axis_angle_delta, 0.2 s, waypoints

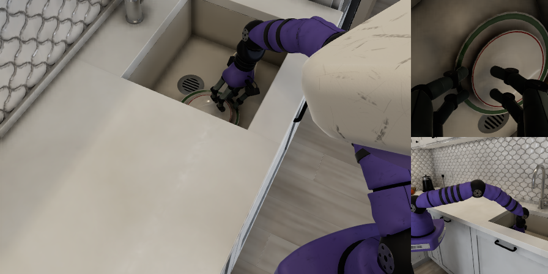R 679 84 44, -5 29 -96, -16 94 30, 29, tips 19 -22 146, 18 23 147, -18 23 147, -18 -23 147. Camera -34 414 1100, 50 -19 -85, -32 -95 2

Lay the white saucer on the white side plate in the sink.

position: -0.1 0.0 2.4; rotation: 0.99 -0.13 0.09 0.3; gripper: 3.6; thumb: 0.0 -0.4 0.0; index: 0.0 0.3 0.0; middle: 0.0 0.3 0.0; ring: 0.0 -0.2 0.0
